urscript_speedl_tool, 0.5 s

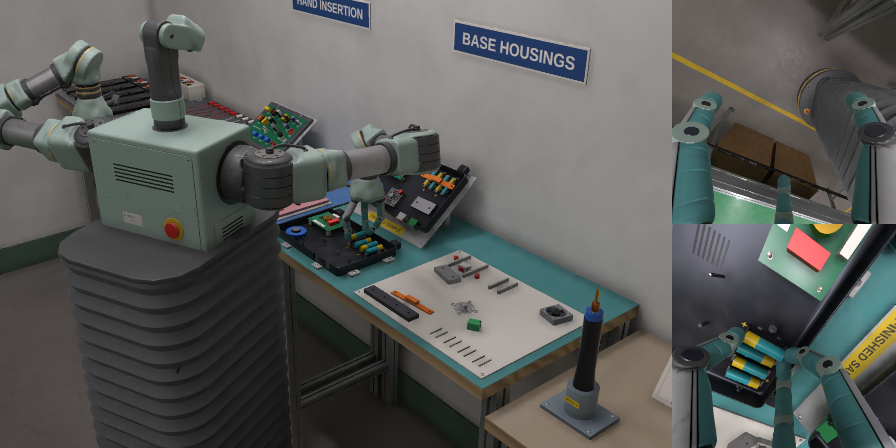R 61 890 1808, -2 100 -1, 81 3 58, 34, tips 0 -57 148, 7 5 147, -8 5 147. L -609 670 1815, 0 100 0, 100 0 9, 142, tips 0 82 147, 71 -41 147, -71 -41 147. Base. Camera 1711, -1 44 90, 100 2 0

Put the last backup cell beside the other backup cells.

speedl(in_tool([0.001, 0.000, 0.016, 0.03, 0.00, -0.04]), a=5) # right
rq_move(220) # right
set_thumb([0.000, 0.000, 0.000]) # right
set_index([0.000, 0.000, 0.000]) # right
set_middle([0.000, 0.000, 0.000]) # right
speedl(in_tool([0.000, 0.000, 0.000, 0.00, 0.00, 0.00]), a=5) # left
rq_move(0) # left
set_thumb([0.000, 0.000, 0.000]) # left
set_index([0.000, 0.000, 0.000]) # left
set_middle([0.000, 0.000, 0.000]) # left
set_base([0.000, 0.000, 0.000])
